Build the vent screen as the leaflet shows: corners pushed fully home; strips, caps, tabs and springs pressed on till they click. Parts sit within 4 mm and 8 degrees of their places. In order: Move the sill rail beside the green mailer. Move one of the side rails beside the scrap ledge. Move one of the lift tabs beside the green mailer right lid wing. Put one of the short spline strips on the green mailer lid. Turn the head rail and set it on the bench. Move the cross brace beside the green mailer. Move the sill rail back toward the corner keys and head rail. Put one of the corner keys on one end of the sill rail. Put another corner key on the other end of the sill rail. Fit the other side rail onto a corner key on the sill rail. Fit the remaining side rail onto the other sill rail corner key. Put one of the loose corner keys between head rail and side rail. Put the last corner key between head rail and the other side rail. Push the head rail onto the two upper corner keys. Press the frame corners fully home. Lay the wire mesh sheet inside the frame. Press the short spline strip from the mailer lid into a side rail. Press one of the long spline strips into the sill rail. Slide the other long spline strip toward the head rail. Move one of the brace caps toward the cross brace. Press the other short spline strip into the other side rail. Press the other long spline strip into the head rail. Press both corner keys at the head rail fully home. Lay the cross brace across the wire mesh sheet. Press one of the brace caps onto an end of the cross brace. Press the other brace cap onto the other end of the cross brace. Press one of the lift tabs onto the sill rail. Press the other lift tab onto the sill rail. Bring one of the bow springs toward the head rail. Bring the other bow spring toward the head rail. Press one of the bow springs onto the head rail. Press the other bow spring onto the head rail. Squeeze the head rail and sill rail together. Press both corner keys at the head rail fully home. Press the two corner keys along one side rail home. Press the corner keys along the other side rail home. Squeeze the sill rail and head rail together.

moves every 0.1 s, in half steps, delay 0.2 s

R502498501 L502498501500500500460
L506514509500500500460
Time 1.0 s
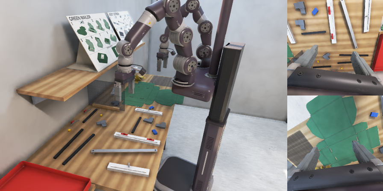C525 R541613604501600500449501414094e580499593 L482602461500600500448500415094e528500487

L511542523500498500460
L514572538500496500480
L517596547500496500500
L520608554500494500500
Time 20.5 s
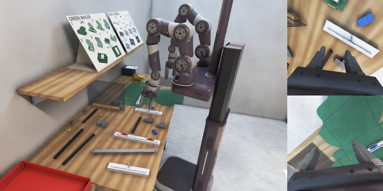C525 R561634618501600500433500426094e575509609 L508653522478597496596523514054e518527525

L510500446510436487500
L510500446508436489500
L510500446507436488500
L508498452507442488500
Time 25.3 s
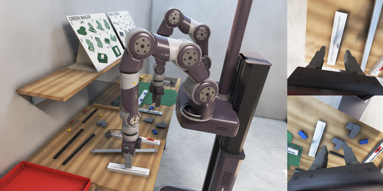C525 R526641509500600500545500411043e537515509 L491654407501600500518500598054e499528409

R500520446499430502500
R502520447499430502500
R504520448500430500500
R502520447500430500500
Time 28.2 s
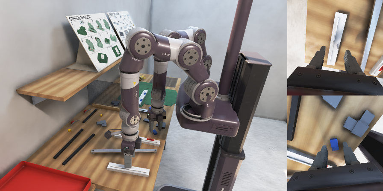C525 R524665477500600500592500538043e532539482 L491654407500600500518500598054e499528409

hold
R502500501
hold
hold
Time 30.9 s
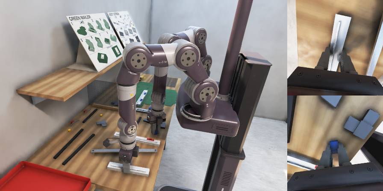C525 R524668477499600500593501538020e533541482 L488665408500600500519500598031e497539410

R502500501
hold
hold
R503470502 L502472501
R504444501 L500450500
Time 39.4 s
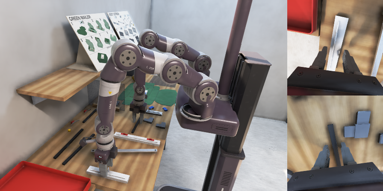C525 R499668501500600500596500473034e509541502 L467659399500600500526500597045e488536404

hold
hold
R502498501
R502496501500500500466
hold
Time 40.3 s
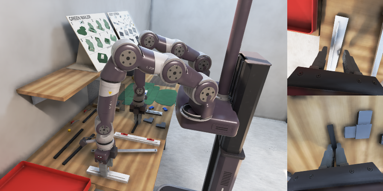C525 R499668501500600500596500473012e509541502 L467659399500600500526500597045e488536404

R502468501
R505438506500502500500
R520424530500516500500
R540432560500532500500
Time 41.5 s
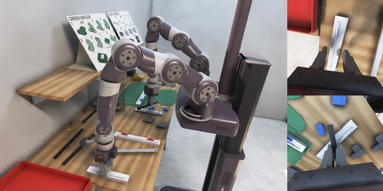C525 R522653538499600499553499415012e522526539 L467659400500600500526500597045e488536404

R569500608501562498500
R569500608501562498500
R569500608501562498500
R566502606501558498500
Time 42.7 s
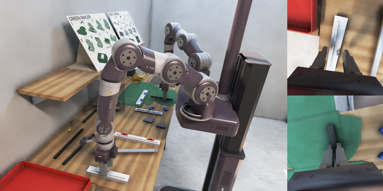C525 R548664580499600500475500403012e550537577 L467659400500600500526500597045e488536404

hold
hold
R501498498
hold
hold
R501498498
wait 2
R501502498
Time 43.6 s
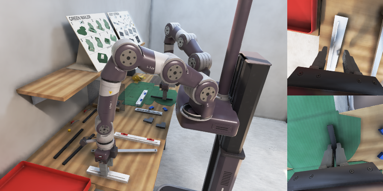C525 R548664580499600500475500403012e550537577 L467659400500600500526500597045e488536404

R501508498
R501510498
R501510498
R501510498
R503508500
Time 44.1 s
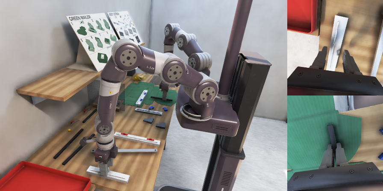C525 R548666580499600500475500403012e550539577 L467659400500600500526500597045e488536404

hold
hold
R501500498500500500514
R501498498
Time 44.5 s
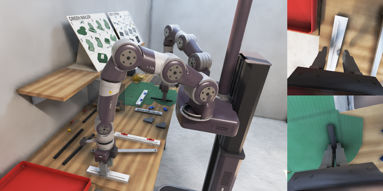C525 R548667580500600500475500403012e549540578 L467659400500600500526500597045e488536404

R500484500
R500472500
R501468498
R501474498
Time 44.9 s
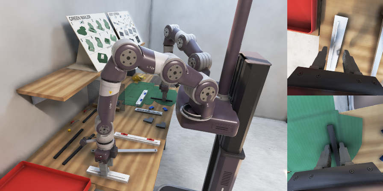C525 R548665580500600500475500403026e550537576 L467659400500600500526500597045e488536404

R503484500
hold
hold
hold
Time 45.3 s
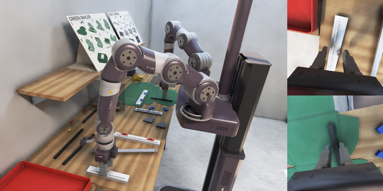C525 R548661580500600500475500403026e551534575 L467659400500600500526500597045e488536404

L505478506500510500509
L509460514500522500500
L517464527500544500500
L523482539500560500500
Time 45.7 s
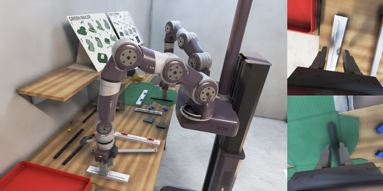C525 R548661580500600500475500403026e551534575 L468656401500600500530500595054e490532406

L526492546500570500500
L526496546501570498500
L527500545501570498500
L527500545503570500500
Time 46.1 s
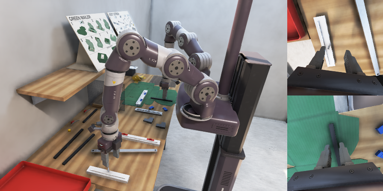C525 R548661580500600500475500403026e551534575 L472653409500600499567501574054e491529413

L528498546502570501500
L528498546500570500500
L526498546501570498500
L527500545501570498500
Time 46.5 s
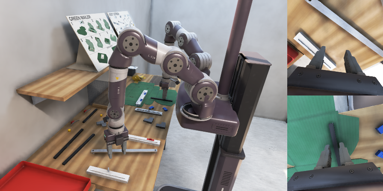C525 R548661580500600500475500403026e551534575 L478653420499600499597501526054e492528420

L527500545503570500500
L527500545502570501500
L528500546501570498500
L530502544500570500500
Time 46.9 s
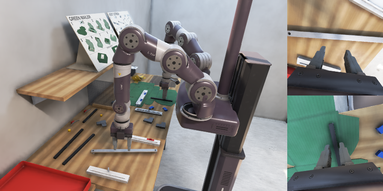C525 R548661580500600500475500403026e551534575 L482653429500600500598500481054e493527429

L530502544500570500500
L531502543502570501500
L531500543500570500500
L531500543500570500500
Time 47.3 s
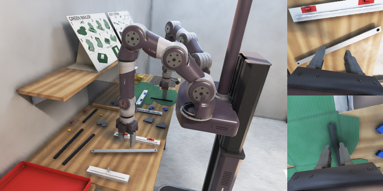C525 R548661580500600500475500403026e551534575 L488653440500600500572500431054e496527437

L530500544500570500500
L528502543503570500500
L528502543503570500500
L526502542501568498500
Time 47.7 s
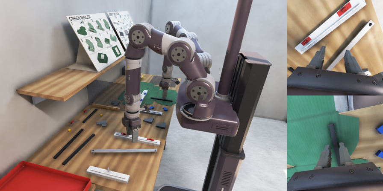C525 R548661580500600500475500403026e551534575 L493653450500600499529500404054e502527446

L524504538501562498500
L523508532501554498500
L516518522502538501500
L512526511502522501500
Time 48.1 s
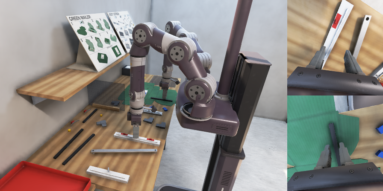C525 R548661580500600500475500403026e550534575 L497653457500600499489500401054e505528454

L506520502500510500500
hold
hold
hold
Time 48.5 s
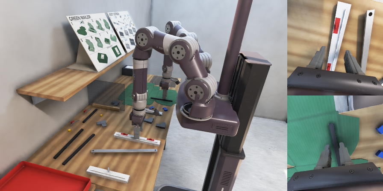C525 R548661580500600500475500403026e550534575 L499658460500600499474499404054e506532455

hold
hold
L501498496
L502498494
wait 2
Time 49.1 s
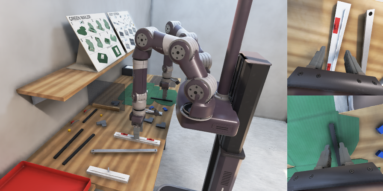C525 R548661580500600500475500403026e551534575 L499657460500600499474499403054e506532455

hold
L497518498
L495536496
L495540496503502500500
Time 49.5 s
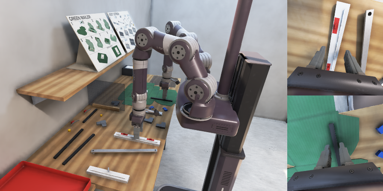C525 R548661580500600500475500403026e550534575 L499659460500600499474499403054e506533455

L497530498
L497516498
hold
L501498498
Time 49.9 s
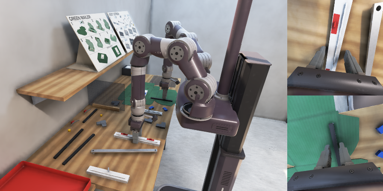C525 R548661580500600500475500403026e551534575 L497666460500600500473500404054e504540455

L503498500500500500460
L501498498500500500460
L501498498500500500460
L501498498500500500490
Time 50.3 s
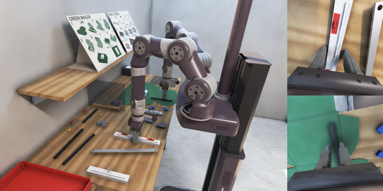C525 R548661580500600500475500403026e551534575 L498665460500600500473500404031e504539455

L501498498500500500490
L502498497500500500490
hold
hold
hold
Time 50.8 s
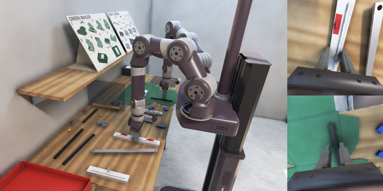C525 R548661580500600500475500403026e551534575 L498665460501600500473500404031e504539455

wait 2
R501478498 L501468498
R501458498 L500438497
R501454498 L501430496
R502464497 L504444495
R501478496 L504468498
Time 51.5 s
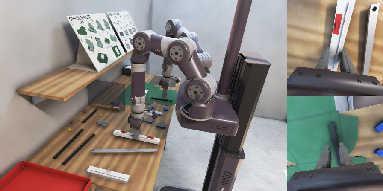C525 R548656580500600500475500403026e552528572 L497657460500600500473500404031e505530455

L503488500
L501498498
hold
hold
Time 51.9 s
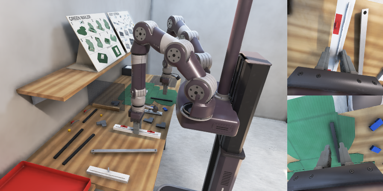C525 R548653580500600500475500403026e552526571 L498652460500600500473500404031e504526455

hold
hold
hold
hold
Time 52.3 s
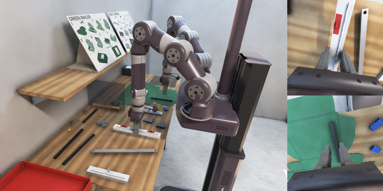C525 R548653580500600500475500403026e552526571 L498652460500600500473500404031e504526455

hold
R501498498500500500500 B498504500
B492514499
B483528498
B477539497
B475542497
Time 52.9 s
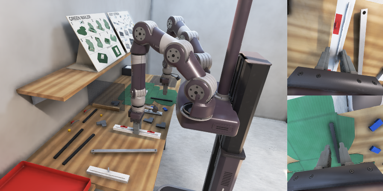C525 R549653575500600499474499403026e554526565 L499652455501600499473500404031e506526449

B478538497
B484526498
B493512499
hold
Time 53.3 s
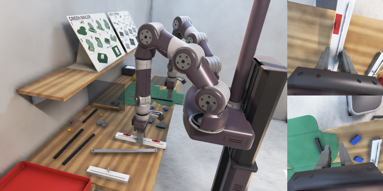C525 R556652557500600500474500403026e560526548 L504652437500600501472501404031e511526433

hold
hold
hold
hold
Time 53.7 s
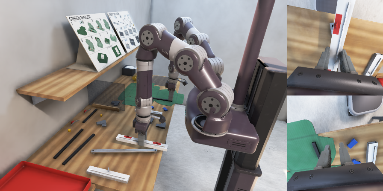C525 R555653558500600499474500404026e560526548 L504652438501600500472500404031e511526433

hold
hold
hold
hold
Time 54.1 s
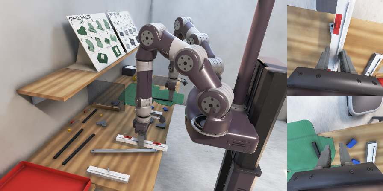C525 R556652556500600500474500404026e560526548 L504652437500600500472500404031e511526432

R500498493500500500514 L499498494
R491496466500498500500 L485498474499498502500
R478498436500496500500 L464498451499494502500
R466498405500492500500 L446496425498492503500
